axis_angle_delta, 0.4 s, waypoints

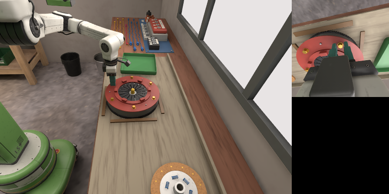R 598 182 115, 0 0 -100, -10 99 0, 24. Base. Camera 750 -564 696, 4 73 -68, 100 0 6

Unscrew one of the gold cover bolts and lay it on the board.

position: 0.0 0.0 -0.1; gripper: 0.8
base: 0.0 0.0 0.0
